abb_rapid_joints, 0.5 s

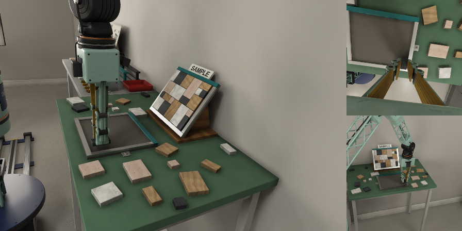R joints 59 44 103 0 33 -59, 435 -665 59, 0 0 -100, 1 -100 0, 24. Torso joints 164. Base. Camera 309 -1283 384, 46 80 -38, 88 -47 8
MoveAbsJ [58.6,44.1,103.0,-0.1,32.8,-58.9], vmax, fine, tool0;
g_MoveTo 24.0;
Set_torso [164.0];
Set_base [0.0,0.0,0.0];

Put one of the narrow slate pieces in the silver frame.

MoveAbsJ [59.0,45.5,103.0,0.0,31.5,-59.2], vmax, fine, tool0;
g_MoveTo 19.5;
Set_base [0.0,0.1,0.0];
